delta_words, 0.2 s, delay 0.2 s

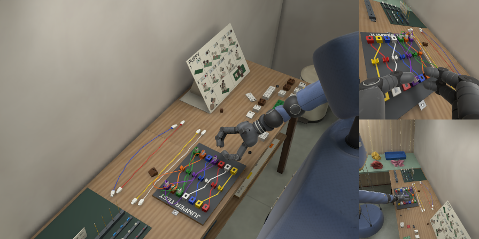R 164 1336 1199, -80 59 -11, -36 -32 88, 19, tips 0 -22 159, 15 20 160, -15 20 160. Base. Camera 1445, -1 69 72, 100 1 0

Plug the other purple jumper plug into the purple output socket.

R left 3 down 6 near 5 tipaway 6 cw 26 tipleft 5 open 1t500500500i500500500m500500500 B500500500
